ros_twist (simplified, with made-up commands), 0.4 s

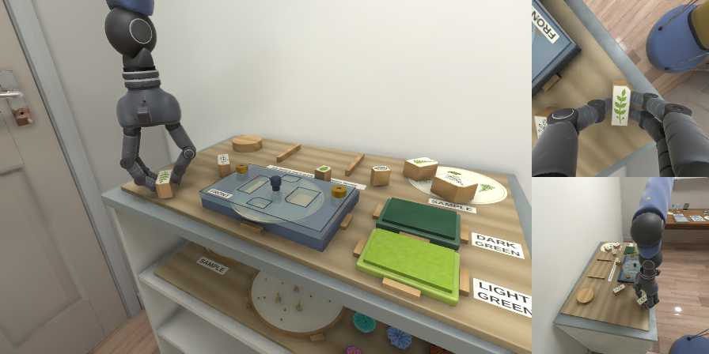R 583 -105 50, 0 0 -100, -78 63 0, 22, tips 0 -22 176, 15 22 178, -15 22 178. Camera 321 -587 276, 70 57 -43, 61 -79 -5

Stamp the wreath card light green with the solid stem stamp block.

twist: {linear: {x: 0.001, y: -0.011, z: 0.091}, angular: {x: 0.00, y: 0.00, z: 0.04}}
gripper: {position: 0.006}
thumb: {thumb_x: 0.000, thumb_y: 0.003, thumb_z: 0.001}
index: {index_x: 0.000, index_y: -0.003, index_z: -0.001}
middle: {middle_x: 0.000, middle_y: -0.003, middle_z: -0.001}
